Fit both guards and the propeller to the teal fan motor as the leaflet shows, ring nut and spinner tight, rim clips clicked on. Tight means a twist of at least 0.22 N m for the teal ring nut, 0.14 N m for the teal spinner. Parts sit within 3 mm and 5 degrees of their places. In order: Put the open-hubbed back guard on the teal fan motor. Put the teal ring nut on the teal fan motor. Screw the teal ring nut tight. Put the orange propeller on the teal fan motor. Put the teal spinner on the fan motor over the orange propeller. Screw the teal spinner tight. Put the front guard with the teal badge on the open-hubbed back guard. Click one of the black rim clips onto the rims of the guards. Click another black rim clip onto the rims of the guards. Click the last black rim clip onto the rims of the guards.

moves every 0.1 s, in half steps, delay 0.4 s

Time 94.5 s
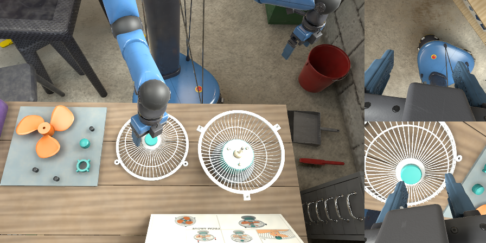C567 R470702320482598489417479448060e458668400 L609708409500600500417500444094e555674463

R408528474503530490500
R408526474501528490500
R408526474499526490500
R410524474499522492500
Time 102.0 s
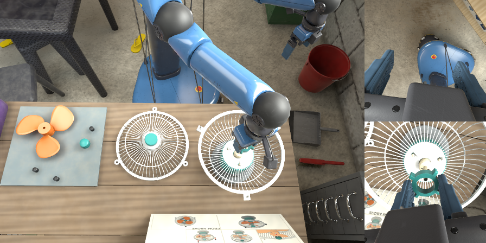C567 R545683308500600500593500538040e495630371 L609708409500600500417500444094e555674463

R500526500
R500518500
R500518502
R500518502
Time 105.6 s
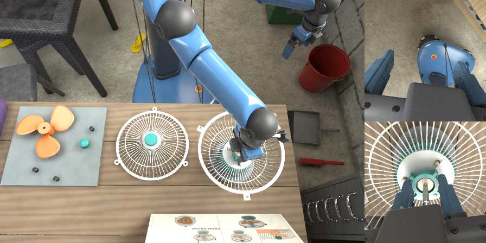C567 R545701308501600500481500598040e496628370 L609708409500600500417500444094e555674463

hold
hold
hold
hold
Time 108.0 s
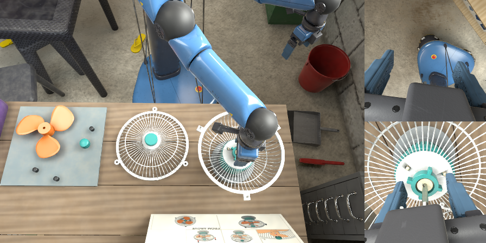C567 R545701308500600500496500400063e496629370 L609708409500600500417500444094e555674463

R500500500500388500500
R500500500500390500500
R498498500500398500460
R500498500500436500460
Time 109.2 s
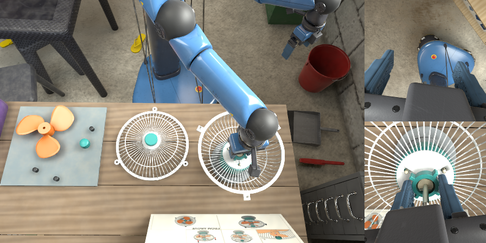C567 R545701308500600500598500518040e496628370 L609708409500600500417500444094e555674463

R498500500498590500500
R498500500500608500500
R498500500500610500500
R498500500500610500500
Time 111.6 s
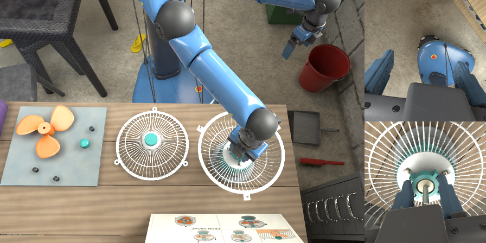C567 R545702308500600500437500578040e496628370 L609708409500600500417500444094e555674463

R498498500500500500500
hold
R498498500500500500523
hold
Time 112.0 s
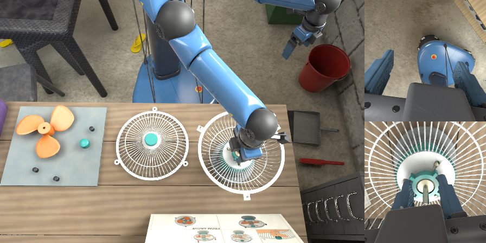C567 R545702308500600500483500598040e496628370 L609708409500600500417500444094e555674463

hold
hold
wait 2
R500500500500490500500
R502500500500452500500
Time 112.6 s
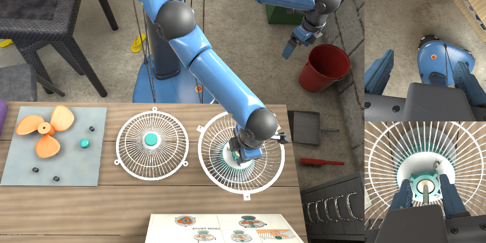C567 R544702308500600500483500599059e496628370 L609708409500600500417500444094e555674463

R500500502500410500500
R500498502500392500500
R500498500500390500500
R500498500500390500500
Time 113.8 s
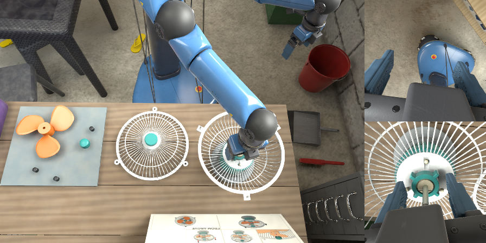C567 R545702308500600500406500465063e496628370 L609708409500600500417500444094e555674463

R500500502500390500500
R500500500500390500500
R500498500498388500500
R500498500498388500500
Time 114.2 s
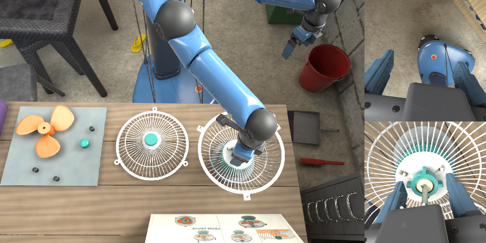C567 R545702308500600500465500406063e496628370 L609708409500600500417500444094e555674463

R500500502500390500500
R500500500500390500500
R498500500500390500500
R498498500500390500500
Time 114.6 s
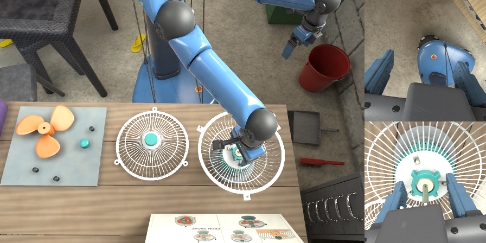C567 R545702308500600500548500412063e496628370 L609708409500600500417500444094e555674463

R500498500500396500460
R500500500500436500460
R500500500500478500460
R500498500500498500460
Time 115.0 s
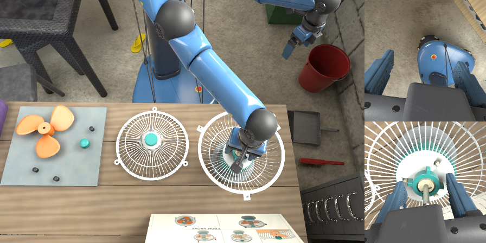C567 R545702308500600500598500478063e496628370 L609708409500600500417500444094e555674463

R500498500500502500460
R498498500500500500490
R498498500500508500490
R498498500500548500490
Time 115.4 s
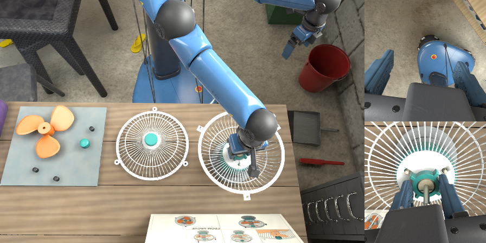C567 R545702308500600500598500518040e496628369 L609708409500600500417500444094e555674463

R498498500500590500500
R498498500500608500500
R498498500500610500500
R498498500500610500500
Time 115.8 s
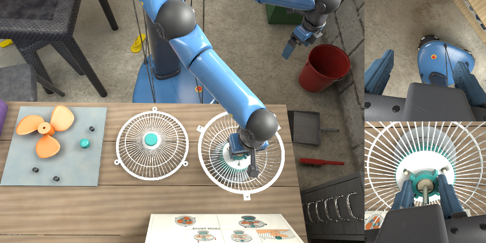C567 R545702308500600500599500510040e496628369 L609708409500600500417500444094e555674463

R498498500500612500500
R498498500500612500500
R498498500500610500500
R498498500500610500500
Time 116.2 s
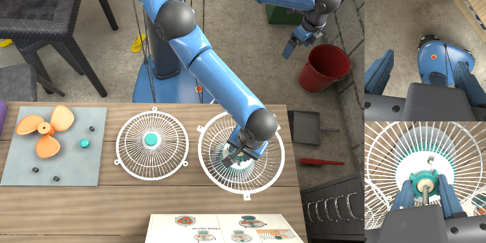C567 R545702308500600500568500427040e496628370 L609708409500600500417500444094e555674463

R498498500500612502500
R498498500500612502500
R498498500500610500500
R498498500500612500500
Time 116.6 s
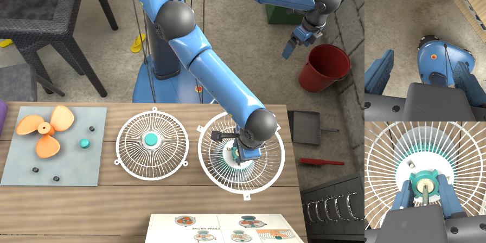C567 R545702308500600500500500400040e496628370 L609708409500600500417500444094e555674463

R498498500500612500500
R498498500500610500500
R498498500500610500500
R498498500500612500500
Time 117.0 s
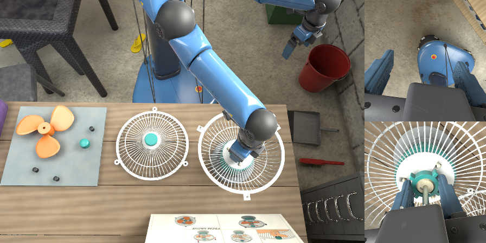C567 R545702308500600500417500444040e496628370 L609708409500600500417500444094e555674463

R498498500500612500500
R498498500500612500500
R498498500500610500500
R498498500500610500500
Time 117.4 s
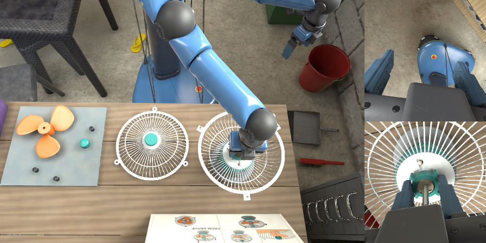C567 R545702308500600500401500514040e496628370 L609708409500600500417500444094e555674463

R498498500500604500500
R498498500500564500500
hold
R498498500500502500500
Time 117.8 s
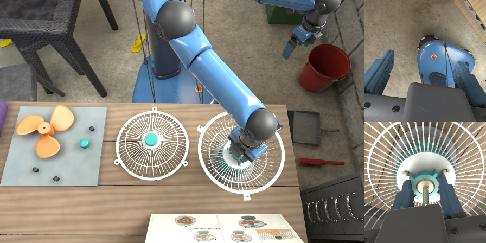C567 R545702308500600500446500584040e496628370 L609708409500600500417500444094e555674463

hold
R498498500500500500523
hold
hold
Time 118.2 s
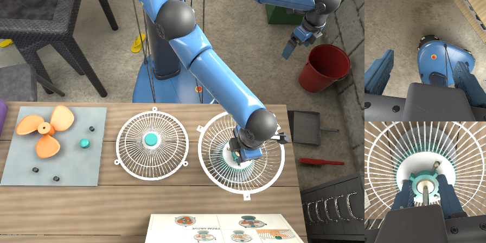C567 R545702308500600500483500598040e496628370 L609708409500600500417500444094e555674463

R498498500
hold
hold
R500500502500492500500
R500500502500452500500
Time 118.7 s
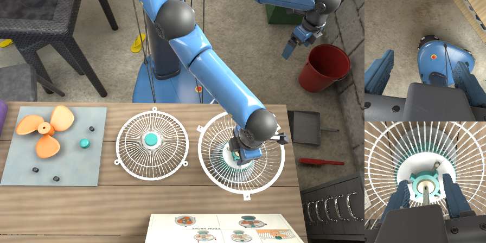C567 R545702308500600500483500599060e496628370 L609708409500600500417500444094e555674463

R500498500500410500500
R500498500500392500500
R500500500500390500500
R500500500500388500500
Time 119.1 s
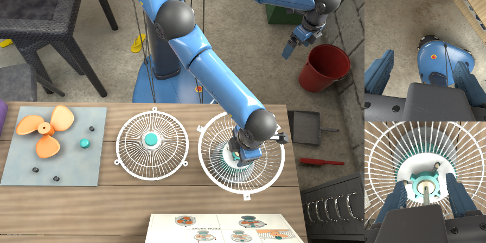C567 R544702308500600500480500598063e496628370 L609708409500600500417500444094e555674463

R500498500500388500500
R500498502500390500500
R500500502500390500500
R500500500500390500500
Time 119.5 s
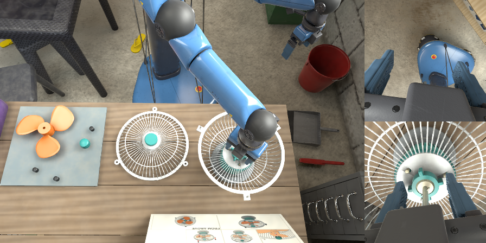C567 R545702308500600500418500557063e496627369 L609708409500600500417500444094e555674463

R500498500500390500500
R498498500500388500500
R498500502500388500500
R500500500500390500500
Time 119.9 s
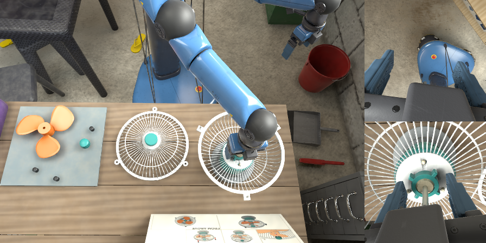C567 R545702308500600500403500475063e496628370 L609708409500600500417500444094e555674463

R500498500500390500500
R500498500500390500500
R500500502500390500500
R500498500500388500500
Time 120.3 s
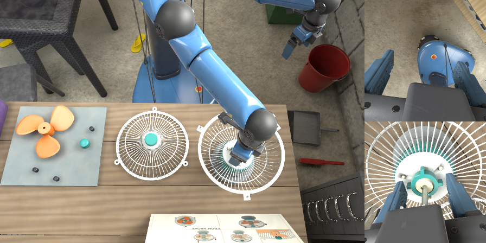C567 R545702308500600500465500406063e496628369 L609708409500600500417500444094e555674463

R500500500500388500500
R500500500500390500500
R500500502500390500500
R500498500500390500500
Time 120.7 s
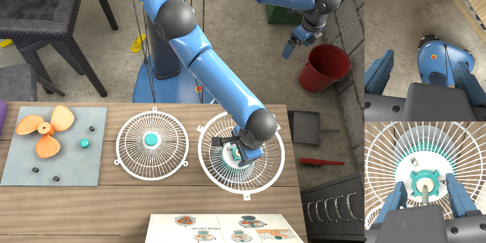C567 R545702308500600500538500408063e496627369 L609708409500600500417500444094e555674463

R498498500500398500460
R500498500500436498460
R500500502500478498460
hold
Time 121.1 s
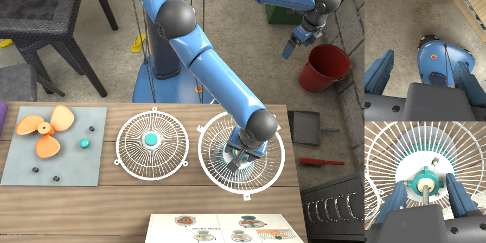C567 R545702308500600500595500469063e497627369 L609708409500600500417500444094e555674463

hold
R498500500500500502460
R498500500500500502460
hold
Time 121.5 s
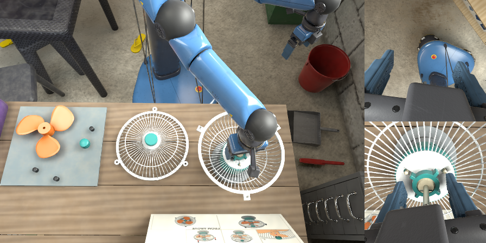C567 R545702308500600500598500518059e496628370 L609708409500600500417500444094e555674463

R498500500500508500500
R498500500500550500500
R498500500500594500500
R498500500500612500500
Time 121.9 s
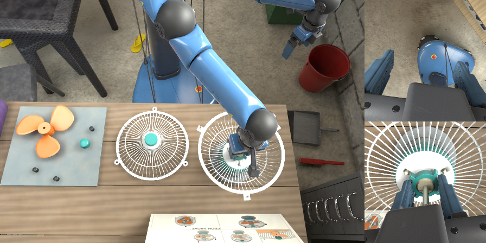C567 R545702308500600500598500518040e496627369 L609708409500600500417500444094e555674463

R498500500500614500500
R498500500500614500500
R498500500500614500500
R498500500500614500500
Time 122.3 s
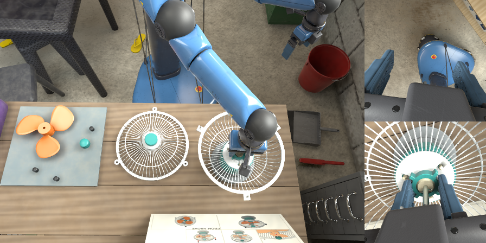C567 R545702308500600500595500470040e496628370 L609708409500600500417500444094e555674463

R498500500500616500500
R498500500500616500500
R498500500500614500500
R498500500500614500500
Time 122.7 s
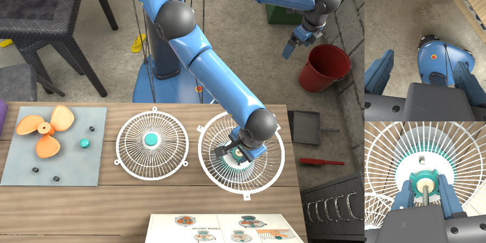C567 R545702308500600500547500412040e496628370 L609708409500600500417500444094e555674463

R498500500500614500500
R498500500500616500500
R498500500500616500500
R498500500500614500500
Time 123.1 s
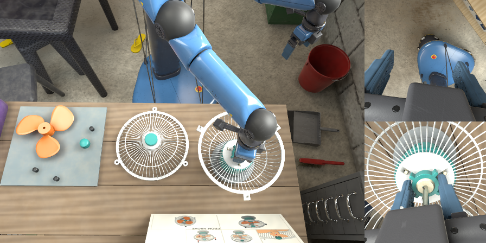C567 R545702308500600500461500408040e496628370 L609708409500600500417500444094e555674463

R498500500500614500500
R498500500500614500500
R498500500500616500500
R498500500500616500500
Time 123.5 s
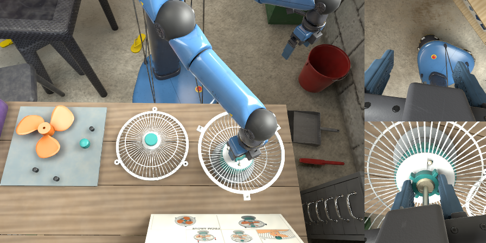C567 R545702308500600500404500472040e496628370 L609708409500600500417500444094e555674463

R498500500500606500500
R498500500500566500500
hold
hold
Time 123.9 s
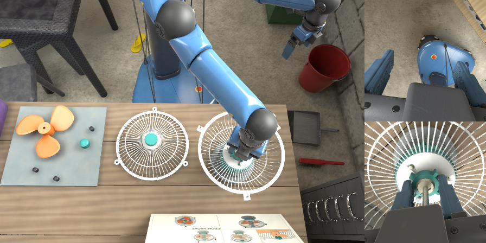C567 R545703308500600500418500557040e496628370 L609708409500600500417500444094e555674463

hold
R498500500500512500500
R498500500500526500500
R498500500500528500500
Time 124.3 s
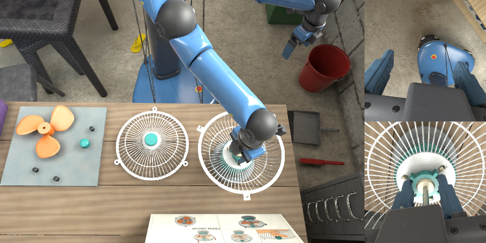C567 R545703308500600500456500590040e496627369 L609708409500600500417500444094e555674463

R498500500500526500500
R498500500500518500500
hold
hold
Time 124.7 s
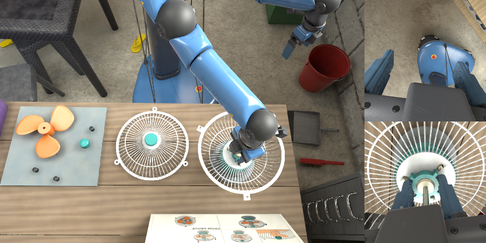C567 R545703308500600500467500595040e497627369 L609708409500600500417500444094e555674463

R498500500500508500500
R498500500500512500500
hold
hold
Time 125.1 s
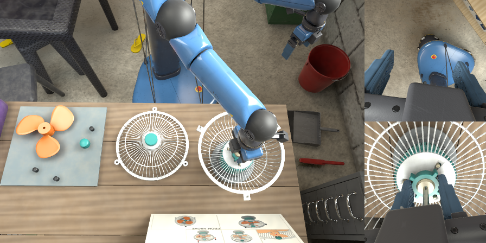C567 R545703308500600500476500597040e496627369 L609708409500600500417500444094e555674463

R500500500500504500523
hold
hold
hold
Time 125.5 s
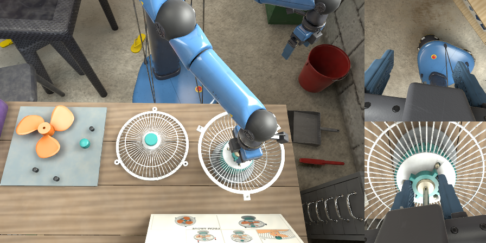C567 R545703308500600500480500598040e496627369 L609708409500600500417500444094e555674463

hold
hold
R500494500
R500474502
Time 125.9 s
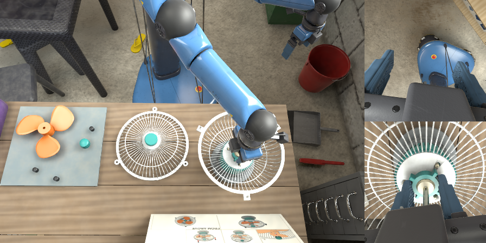C567 R545703308500600500480500598040e497627369 L609708409500600500417500444094e555674463

R500452502500498500500
R500438502500496500500
R496434500500496500500
R488440499500496500500
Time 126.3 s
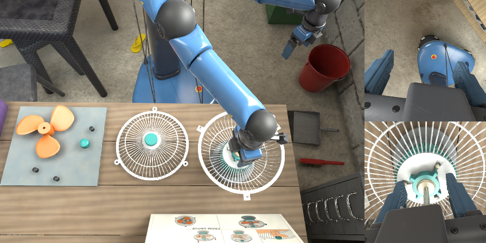C567 R545702308500600500481500598063e496628370 L609708409500600500417500444094e555674463

R474454498500496500495
R444476496500492500500
R413496493502486500500
R397510493502482502500
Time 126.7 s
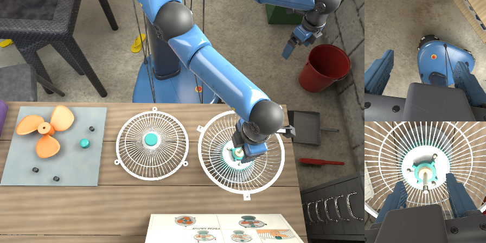C567 R544690308500600500479500598063e495631371 L609708409500600500417500444094e555674463

R395516493500480502500
R395520495500476500500
R397522494500474500500
R399522494500472502500
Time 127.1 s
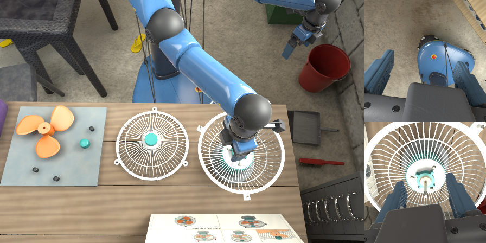C567 R530684307501600500471500596059e485641373 L609708409500600500417500444094e555674463

R398522496500470502500
R398524498500468502500
R398526500500468502500
R398526504500466500500
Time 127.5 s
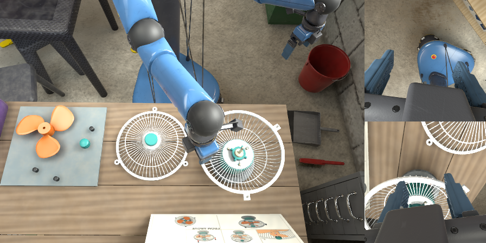C567 R509688305501600500456501590058e475649375 L609708409500600500417500444094e555674463

R400526508500466500500
R403528514500466502500
R401528520500464502500
R404528528500464500500
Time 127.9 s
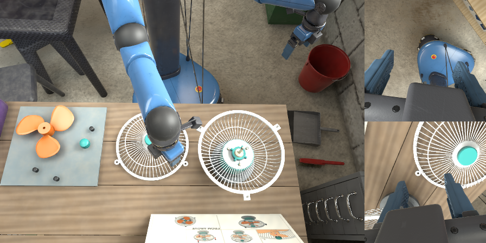C567 R484694305500600500433500574058e461657380 L609708409500600500417500444094e555674463

R406526532500466500500
R406524536500466502500
R404522540500466502500
R404520540500468502500
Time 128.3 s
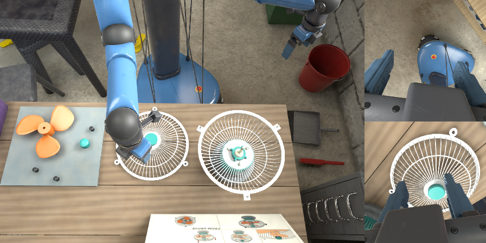C567 R464699308500600500417500556058e454661385 L609708409500600500417500444094e555674463

R404518538500468500500
R404516538502470500500
R404514534500472502500
R402514532500472502500
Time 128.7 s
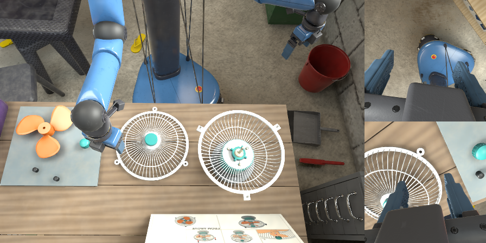C567 R440706317500600500404500529058e444667396 L609708409500600500417500444094e555674463

R400512532500474502500
R402512532500478502500
R402512530500482500500
R402512528500486500500
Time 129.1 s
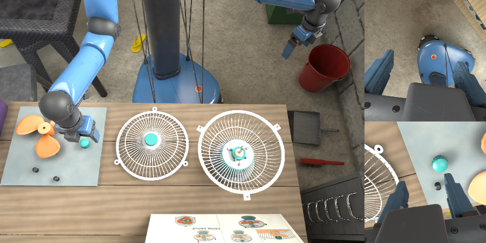C567 R419709325500600500400500506058e438668401 L609708409500600500417500444094e555674463

R408512528500492502500
R425510521
R447506515
R472502508
